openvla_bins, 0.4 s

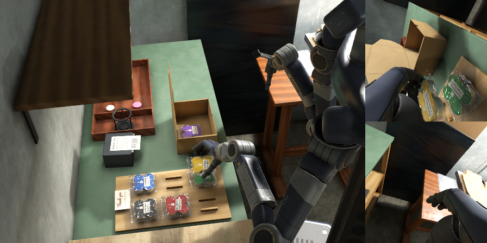R 354 -177 1751, -12 69 71, 16 -69 70, 96, tips 15 -12 123, 21 106 124, 4 106 125, -13 107 122, -28 104 102. L 74 152 1495, -53 64 55, 6 68 -73, 85, tips 15 2 124, 21 -98 125, 4 -98 126, -13 -91 122, -28 -92 108. Base. Camera 1250, -4 -73 -69

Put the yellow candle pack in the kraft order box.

128 128 128 128 128 128 255 128 128 128 128 128 128 128 128 128 128 128 128 128 128 128 117 69 175 129 127 124 187 128 128 128 128 128 128 128 128 128 128 128 128 128 128 128 128 128 128
